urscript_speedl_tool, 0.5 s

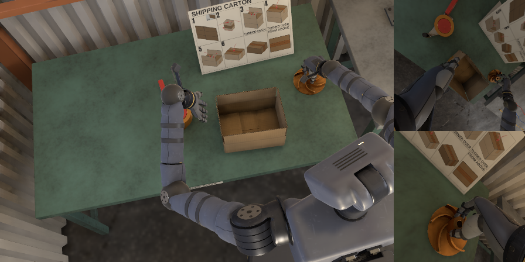R 278 1634 898, 0 100 -1, -36 0 93, 29, tips 15 16 127, 23 60 123, 5 61 123, -10 40 61, -21 40 55. L -86 1336 658, 91 38 17, 40 -91 -12, 28, tips 56 -104 74, 27 -141 100, 4 -153 103, -18 -145 97, -40 -123 85. Base. Camera 1674, -11 92 37, 99 12 0

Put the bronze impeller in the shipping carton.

speedl(in_tool([0.000, 0.000, 0.000, 0.00, 0.00, 0.00]), a=5) # right
rq_move(223) # right
set_thumb([0.004, 0.034, -0.023]) # right
set_index([-0.009, -0.037, -0.008]) # right
set_middle([-0.003, -0.040, -0.007]) # right
set_ring([0.000, 0.003, -0.006]) # right
set_little([-0.002, 0.001, -0.007]) # right
speedl(in_tool([0.000, 0.000, 0.000, 0.00, 0.00, 0.00]), a=5) # left
rq_move(179) # left
set_thumb([0.000, 0.000, 0.000]) # left
set_index([0.000, 0.000, 0.000]) # left
set_middle([0.000, 0.000, 0.000]) # left
set_ring([0.000, 0.000, 0.000]) # left
set_little([0.000, 0.000, 0.000]) # left
set_base([0.000, 0.000, 0.000])
